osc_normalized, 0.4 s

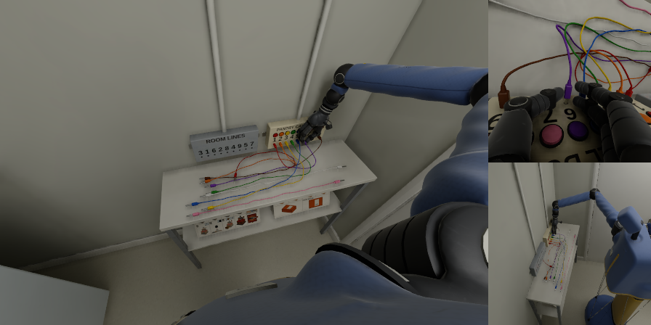R 708 -637 128, 6 29 -95, 5 95 30, 16, tips 0 -21 176, 15 18 177, -15 17 178. Base. Head -22 48. Camera 129 -40 790, 62 -25 -75, -37 -93 0

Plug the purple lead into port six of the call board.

[-0.196, -0.034, 0.063, -0.166, -0.024, -0.070, 0.76, 0.000, 0.000, 0.000, 0.000, 0.004, 0.006, 0.000, 0.016, 0.004, 0.000, 0.000, 0.000, 0.000, 0.000]
